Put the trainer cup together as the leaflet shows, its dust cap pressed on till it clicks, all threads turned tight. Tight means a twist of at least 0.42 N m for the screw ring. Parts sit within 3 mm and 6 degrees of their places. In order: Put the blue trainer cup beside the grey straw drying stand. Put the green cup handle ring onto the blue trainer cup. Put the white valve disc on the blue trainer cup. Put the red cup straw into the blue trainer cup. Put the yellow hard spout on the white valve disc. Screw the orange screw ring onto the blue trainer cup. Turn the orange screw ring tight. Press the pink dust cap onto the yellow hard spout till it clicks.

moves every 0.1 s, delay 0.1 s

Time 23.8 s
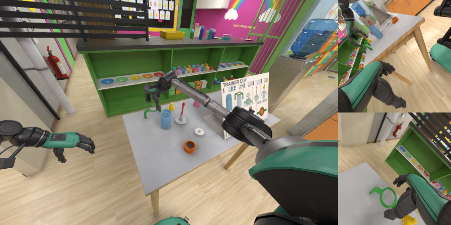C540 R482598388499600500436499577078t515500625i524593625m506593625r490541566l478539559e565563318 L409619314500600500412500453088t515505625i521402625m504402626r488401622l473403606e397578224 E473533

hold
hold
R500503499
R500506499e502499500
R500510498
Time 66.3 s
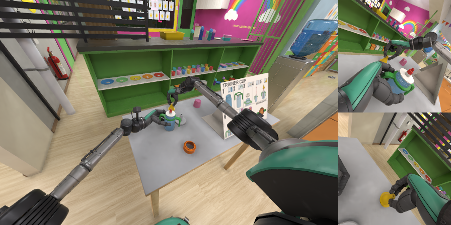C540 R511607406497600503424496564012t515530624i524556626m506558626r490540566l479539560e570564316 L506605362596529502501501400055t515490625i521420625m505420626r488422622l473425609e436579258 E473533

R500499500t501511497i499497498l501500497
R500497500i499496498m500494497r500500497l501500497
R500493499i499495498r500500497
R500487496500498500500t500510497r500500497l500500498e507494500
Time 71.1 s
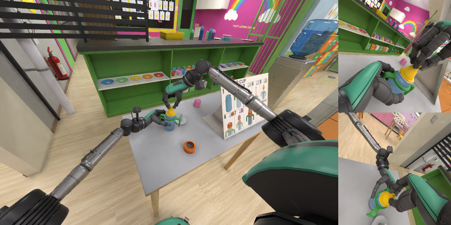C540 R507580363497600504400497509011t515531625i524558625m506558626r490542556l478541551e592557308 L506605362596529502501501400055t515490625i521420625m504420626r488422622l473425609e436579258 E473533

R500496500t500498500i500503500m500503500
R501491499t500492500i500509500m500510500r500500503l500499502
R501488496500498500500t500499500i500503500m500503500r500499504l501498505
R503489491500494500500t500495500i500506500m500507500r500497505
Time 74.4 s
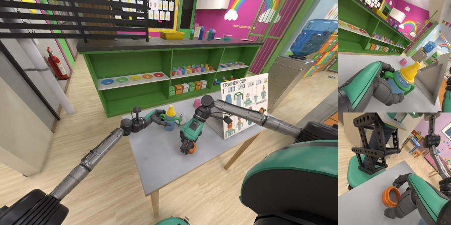C540 R532614330501600500434500425065t515505625i524586626m506586625r490540566l479539560e606555295 L506605362596529502501501400053t515489624i521421626m504421625r488423622l473426609e436579258 E473533

Rt500509500i500495500m500495500
Rt500498500i500499500m500499500
Rt500509499i499496499m500495499r500500499l500500499
Rt501521497i499490498m499489497r500500497l500500497
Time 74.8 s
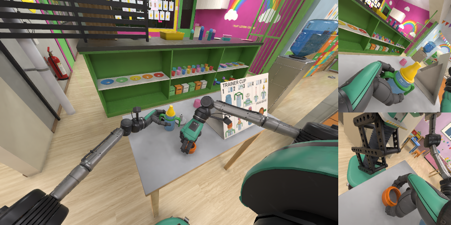C540 R532615330501600500434500425055t515509625i524580626m507580626r490540566l479539560e605556295 L506605362596529502501501400053t515489624i521421626m504421625r488423622l473426609e436579258 E473533

R500499500t502531494i499486498m499486496
R500496500i499486498r500500497
R500491501500501500500t502531494i499483498m500483496r500500497l501501498
R499485503500503500500i498483497l501501498e503490501
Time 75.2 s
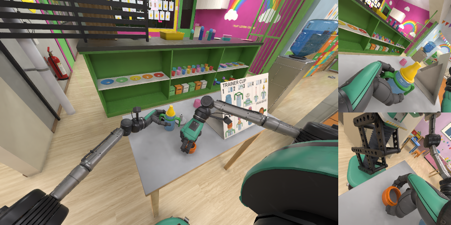C540 R532614330501600500434500425051t515512624i524579625m506579625r490540563l479539557e605556295 L506605362596529502501501400053t515489624i521421626m504421625r488423622l473426609e436579257 E473533

R497479507500507500500t501529494m500484496r500500497l501501498
R494473512500511500500t501528495i498485498m500486497r500500497l500500498
R493470517500516500500t501525496i499487498m500487497l500500498
R491469520500519500500t501524496i499488498m500488497r500501497l500500498
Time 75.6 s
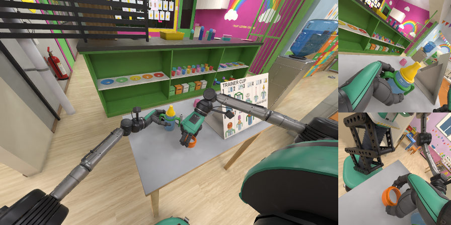C540 R531605333501600500426500433051t515512625i524578625m506578625r490540559l479540554e606552296 L506605362596529502501501400053t515489624i521421626m504421625r488423622l473426609e436579258 E473533

R491468521501520500500t501523496l500501498
R490467521501521500500t501522496m500488497
R489467521501521500500t501521497i499489498m500489497r499501499l500501499
R488468521500521500500t501522497l500501499
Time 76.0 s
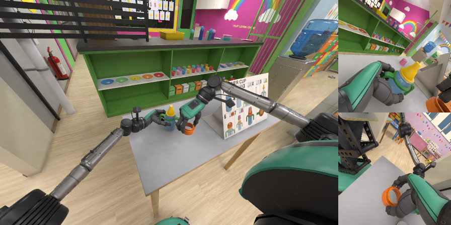C540 R527592341501600500410501457051t515511624i524578625m506578625r490541557l479541552e606550297 L506605362596529502501501400053t515489624i521421626m504421625r488423622l473426609e436579258 E473533

R487469520500521500500t501524496i499489498m500488497r500501499 Lt500469494r500504499
R487470519500521500500t502525496i499488498r500501499
R486473518500521500500t502526496
R485477518501521500500
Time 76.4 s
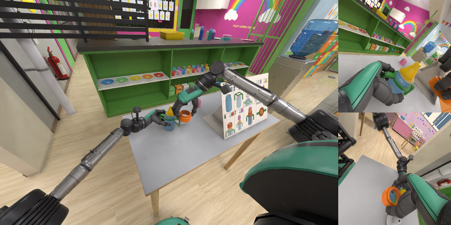C540 R522580349501600500401501484051t515511624i524578625m507578625r490542556l478542551e604550300 L506605362596529502501501400053t515489624i521421626m504421625r487423621l473426609e436579258 E473533

R485483517501521500500t502525496
R484488516501521500500
R483492516500521500500
R482494515500521500500
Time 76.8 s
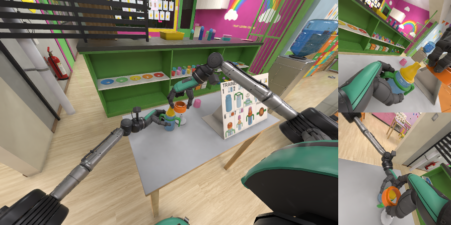C540 R516573356501600500401501513051t515511624i524577625m507578625r490542556l478542551e600551303 L506605362596529502501501400053t515489624i521421626m504421625r487423621l473426609e436579258 E473533

R482497514501520500500
R484501512501517500500
R487507509501513500500
R492514506501509500500
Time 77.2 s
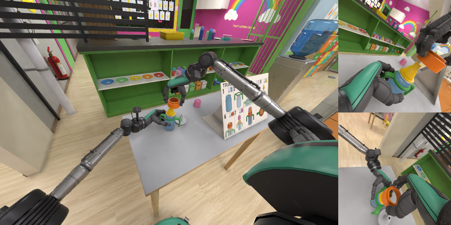C540 R509573361500600500408501538051t515511624i524577625m507578625r490542556l478542551e595553307 L506605362596529502501501400053t515489624i521421626m504421625r487423621l473426609e436579258 E473533

R496519503501505500500
R499521501
R500519500500501500500
R500515499
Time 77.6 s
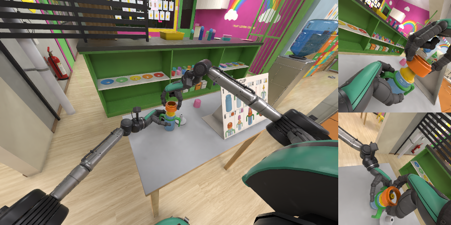C540 R507580363501600500410500544051t515511624i524577625m507578625r490542556l478542551e594555307 L506605362596529502501501400053t515489624i521421626m504421625r487423621l473426609e436579258 E473533

R500508499
R500503500
hold
R500500500
hold
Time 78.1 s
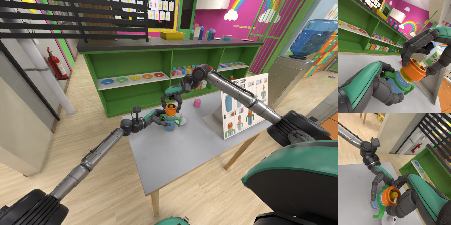C540 R507583363501600500411500545051t515511624i524577625m507578625r490542556l478542551e595556306 L506605362596529502501501400053t515489624i521421626m504421625r487423621l473426609e436579258 E473533

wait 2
R500500500
R500501500
R499503501
R499505501
R499506500
R500506500
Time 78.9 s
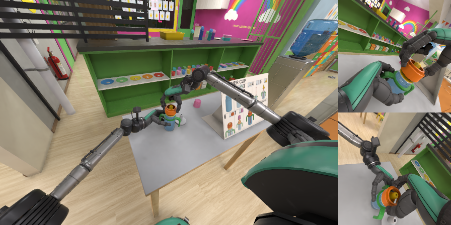C540 R507584363500600500411500545051t515511624i524577625m507578625r490542556l478542551e595556306 L506605362596529502501501400053t515489624i521421626m504421625r487423621l473426609e436579258 E473533

R500506500
R500506500
R500506499
R500506499
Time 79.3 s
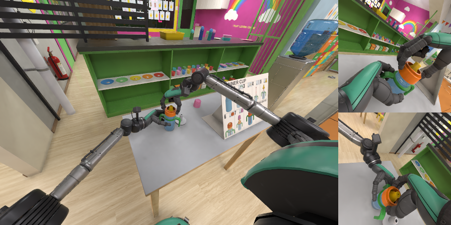C540 R507587363501600500411500545051t515511624i524577625m507578625r490542556l478542551e595557305 L506605362596529502501501400053t515489624i521421626m504421625r487423621l473426609e436579257 E473533

R500506500
R500506500t503525496i498488498
R500505500
R500504500
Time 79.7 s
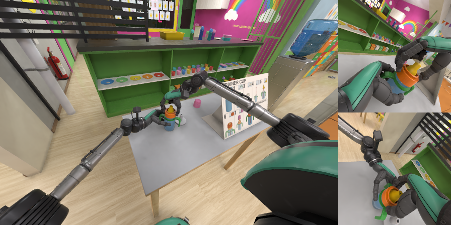C540 R507589363501600500411500545051t515511624i524578625m507578625r490542556l478542551e595558305 L506605362596529502501501400053t515489624i521421626m504421625r487423621l473426609e436579257 E473533

R500503500
hold
hold
R500502500500513500500
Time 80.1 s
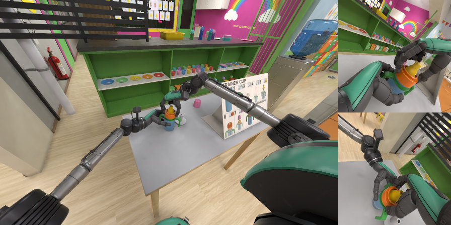C540 R507590363500600500410500545051t516511624i524577625m507577625r490542556l478542551e595558305 L506605362596529502501501400053t515489624i521421626m504421625r487423621l473426609e436579258 E473533

R501502500500527499500t501524497i499489499
R501502500500541499500
R501503500500549499500t501523497m499489498
R501503500500553500500t501522497e484511508
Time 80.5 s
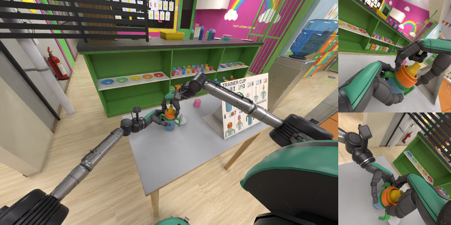C540 R507590363500600500428500570051t516511624i524578625m507577625r490542556l478542551e596557304 L506605362596529501501501400053t515489624i521421626m504421625r487423621l473426609e436579258 E473533

R502503500500554499500i498490498
R502503500500554499500t502521497m500490497
R501502499500552499500
R501502499500544499500
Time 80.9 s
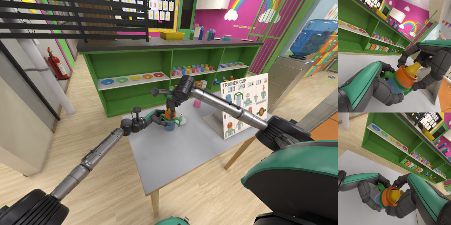C540 R508590363499600500492500600051t516511624i524577625m506577625r490542556l478542551e588563308 L506605362596529501501501400053t515489624i521421626m504421625r487423621l473426609e437579258 E473533

R501502499500535498500t501524497i499489499m500489498
R500502498500529498500e475499512
R499502498499527499500t501525496e486471520
R499502498499528499500e492446525
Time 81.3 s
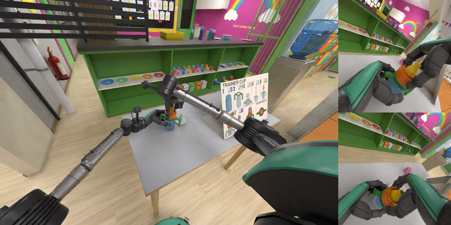C540 R508590363500600501543499590051t515511624i524578625m506578625r490542556l478542551e575567313 L506605362596529501501501400053t515489624i521421626m504421625r487423621l473426609e436579258 E473533

R501502499499530499500t502522497i499487498m500487497e489438524
R501502499500531500500e484446518
R501502499499536500500e477452514
R500502498499544500500t502520497i498488498m500488497e469454511 Lt501469494i499517497m501509498
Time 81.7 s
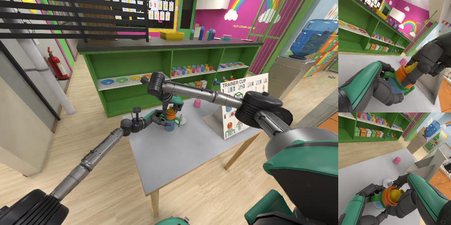C540 R508591362500600501575499567051t515512624i524578625m507578625r490543556l478542551e570546322 L506605362596529501501501400053t515490624i521421626m504421625r487423621l473426609e436579258 E473533

R500502498499546499500e465462508 L500500501
R500501499500542499500t501519498i498489499e471474504
R499501499499527500500t500510499i499495499m500495499e480485502
R499501499499510500500t500501500i501500500m500501500
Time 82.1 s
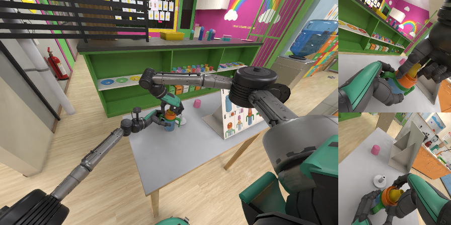C540 R508591362501600501599499514052t516511624i524578625m507578625r490543556l478542551e558531325 L506605362596529501501501400053t515490624i521421625m505421625r487423621l473426609e437579258 E473533

R500501499499492500500t500499500i500501500e503492499
R500501500500477500500i500502500m500502500
R500501501500464501500t499498500i500502500m500502500
R499500501499454501500t499497500i500503500m500504500
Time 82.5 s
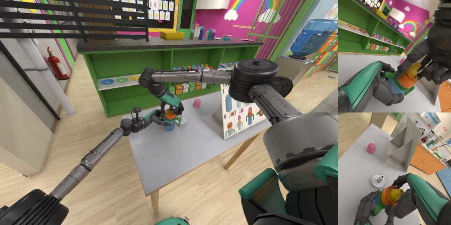C540 R508591362501600500599499517055t516509624i524580625m507579625r490543556l478542551e558528325 L506605362596529502501501400053t515490624i521421625m505421625r487423621l473426609e436579258 E473533

R500499501499449500500t499493500i500509500m500510500r500498503l500499501e534491492
R500499501500448500500t499495500m499508500r500498506l501498505
R500499501500448501500t500498500i499505500r500498506l500498504
R499500501500448501500r500500503l501498506e545501483
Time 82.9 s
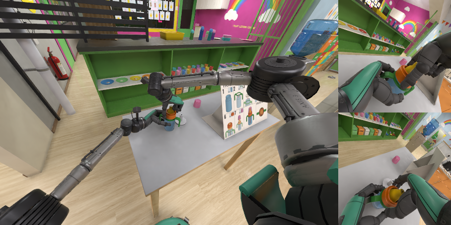C540 R508591362501600500567500575069t515504624i524588625m507588625r490541559l478541552e571525322 L506605362596529502501501400053t515489624i521421625m505421625r487423621l473426609e437579258 E473533

R499499502500447501500r500500502
R499500501500447501500r500500502l501499504
R500500501500448501500l500500502e539506477
R500500501500448501500r500500502
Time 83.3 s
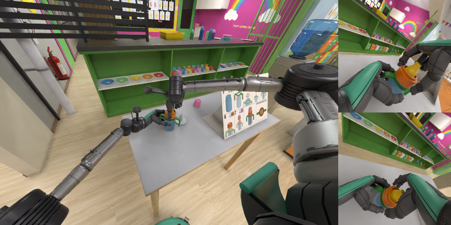C540 R507591363501600499500501600070t515504624i524589625m506589625r490540563l479539558e588526314 L506605362596529502501501400053t515489624i521421625m505421625r487423621l473426609e436579258 E473533

R499499500500449501500r500500502
R499498501499453501500r500500502
R499499501499457501500t500504500i500496500m500496500
R499499501499461502500t500509500i500490500m500490500
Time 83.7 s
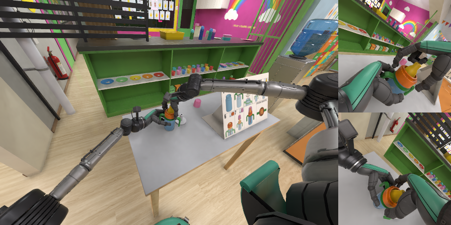C540 R507591362502600500436501576070t515504624i524589625m506589625r490540565l478539559e598528307 L506604362596529502501501400053t515489624i521421625m505421625r487423621l473426609e436579257 E473533

R499500500500468502500t500512500i500488500m500488500
R500499501t500504500i500498500m500498500e499498501
R500499501500501500500t500513499i500497500m500497499r500500498l500500498
R500499501499518500500t500524496i499493499m500493498r500500497l501500497
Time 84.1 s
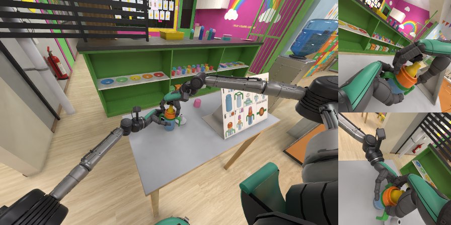C540 R507591362500600501410500543054t517510625i524579625m506580625r490540566l478539559e598529307 L506604362596529502502501400053t515489624i521421625m505421625r487423621l473426609e436579257 E473533

R500500500500530500500t500530494i499488498m500488497
R501500501500539500500r500500497l501501497
R501500501501544500500t502530493i499484497m500484496r500500497
R501500502501549500500t503529494i499485498l501501498 Lt501471494m500509498r501504500
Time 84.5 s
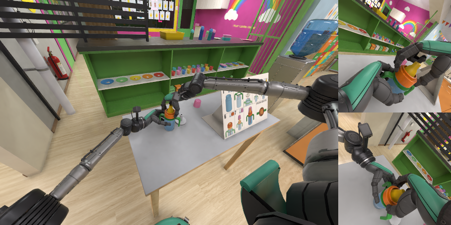C540 R507591362501600500430501571051t515514624i524579625m506581625r490540563l479539556e598528307 L506605362596529502501501400053t515489624i521420625m505421626r487423621l473426609e436579258 E473533

R501500501501552500500t503528494i498486498m499485497r500500497l500500498
R501500501500554500500t503526495i498487498m499486497l500500498
R501500500500554499500t502524496i498489499m499488498r500501497l500500498
R501500500501554499500t502522496i499490499m500489498l500501498
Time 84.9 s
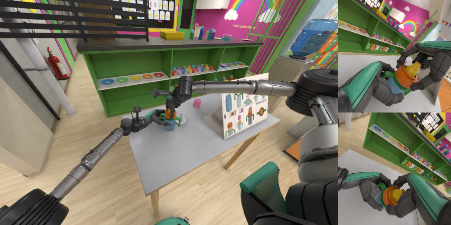C540 R508591362499600500490500600051t516513624i524579625m506580625r490540559l479540554e591527313 L506605362596529501501501400053t515489624i521420625m504421626r488422622l473426609e436579258 E473533

R501500499501554498500t501521497m500490498r500501498e454493521
R501500498500554499500t501520497i499490499r500501498 Lt500472495i499517497m500509498
R501500498500554499500l500501499e453500515 Li499516497
R500500498500553499500r499501499e458502511 Lt501472495
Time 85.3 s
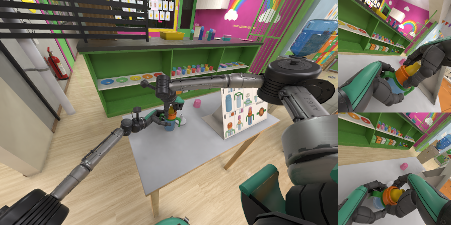C540 R508592363499600500567500574051t517513625i524579625m506580625r490541557l479541552e570526322 L506605362596529501501501400053t515489624i521421625m504421626r488422622l473426609e437579258 E473533

R500500498499552498500t501521497r499502499e457495508
R500500497499546499500e462486504
R500500498500538499500t500517498i499491499m500491499r500501500e469484501
R500500498500521500500t499507500i500497500m500497500r500499500
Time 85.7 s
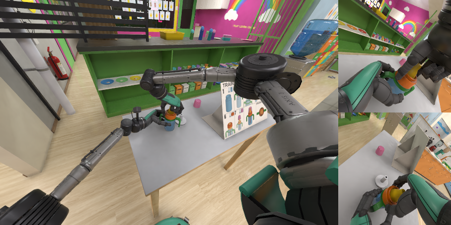C540 R508591362500600500597500522051t518513625i524579625m506580625r490543556l478542551e558523324 L506604362596529501501501400053t515490624i521421625m504421625r488423622l473426609e436579257 E473533

R500500499500505500500t499500500i500501500m500501500
R501500499500486500500t499499500m500502500e506492498
R501500500500473500500t499499500i499502500m500502500
R500499501500460500500t499498500i499502500m500503500
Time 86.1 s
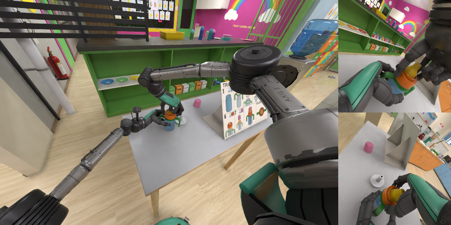C540 R508592362501600500600499509055t519511625i524581626m507581625r490542556l478542551e554520324 L506605362596529501501501400053t515490624i521421625m504421625r488423622l473426609e436579257 E473533

R500500501499452501500t499496500i500505500m500505500r500500501l500499501
R500500501499447501500t498492500i500508500m500507500r500499502l500498504e536492491
R501500502500447500500t498494500i500506500r500499506l500499503
R499499501500447500500t498497500r500499505l501499506
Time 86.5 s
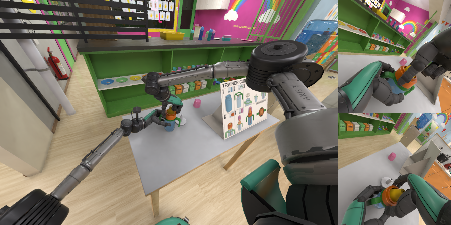C540 R508592362500600500576500565064t517507625i524586626m507586625r490542557l478541552e565517322 L506605362596529502501501400053t515490624i521421625m504421625r488423622l473426609e437579258 E473533

R499499501500447501500l501499504e551512484
R499499501500447501500r500500502l500500503
R500500501500448501500r500500502l500500502
R499499500500448501500r500500502e540520477
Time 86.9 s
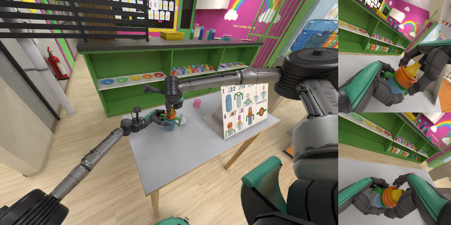C540 R508592363501600500513500599070t516504625i524589626m507589625r490541562l478539557e583520316 L506605362596529502501501400053t515490624i521421625m504421625r488423622l473426609e436579258 E473533

R499500500499448501500r500500502
R499500500499450501500r500500502l501500501
R499499501500453502500r500500502
R500499501500457502500t499504500i500495500m500494500
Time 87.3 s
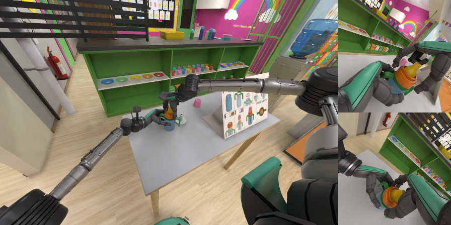C540 R507591362502600499445501583070t516504625i524589626m507589625r490541565l478539559e596525308 L506604362596530502501501400053t515490624i521421625m504421625r488423622l473426609e436579257 E473533

R500499501500462501500t499509500i500490500m500489500
R499499501499472501500t500510500i500489500m500488500e498499502
R499499500499485501500t500509500i500496500m500495500
Rt500498500
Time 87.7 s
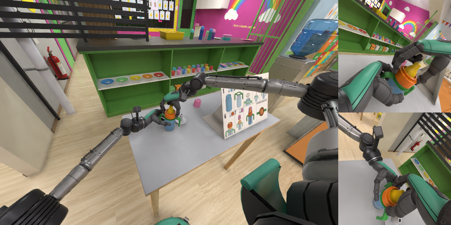C540 R507591362501600500411501545055t515510625i524580626m507580625r490541566l479540559e597527308 L506604362596530502502501400053t515490624i521421625m504421625r488423622l473426609e436579257 E473533

Rt499509499i500496499m500495498r500500499l500500499
Rt500521497i499489498m500489497r500500497l500500497
R500500500500503501500t501530494i499485498m499486496
R500500501500514500500i499487498r500500497
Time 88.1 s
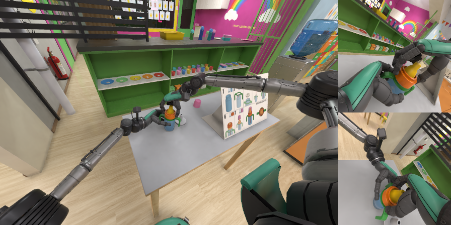C540 R507592363501600500409501541052t516511625i524578625m506579625r490541565l479540558e597527308 L506605362596529502502501400053t515490624i521421625m504421625r488423622l473426609e436579257 E473533

R500500500500526500500t501531494i499484498m500483496r500500497l501501498
R500500500501536499500t501529494m500484496l501501498e501503498
R501500501501541500500t501527495i498486498m500485497r500500497l501501498 Lt501470495i500516498r500504499
R501500501501546500500t502524496i498488498m500487497l500500498
